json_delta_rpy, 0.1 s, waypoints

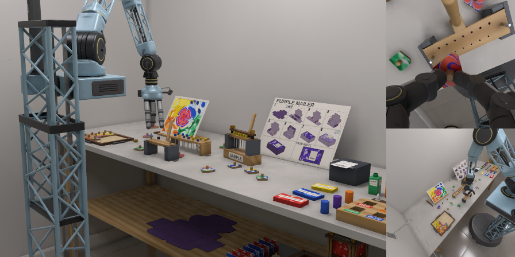R 447 115 170, 0 0 -100, -43 -90 0, 7, tips 0 -17 175, 30 102 173, 0 13 178, -30 96 176. Camera -823 -1824 583, 61 77 -19, 79 -62 0

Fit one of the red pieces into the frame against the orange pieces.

{"arm": {"position": {"x": 3.4, "y": 46.4, "z": -1.8}, "rotation": {"roll": 0.4, "pitch": -0.4, "yaw": 7.9}, "grip": 0.00, "thumb": {"thumb_x": 0.0, "thumb_y": 7.4, "thumb_z": -2.8}, "index": {"index_x": 0.0, "index_y": -2.6, "index_z": 0.8}, "middle": {"middle_x": 0.0, "middle_y": -11.0, "middle_z": -4.2}, "ring": {"ring_x": 0.0, "ring_y": -1.0, "ring_z": 0.4}}}
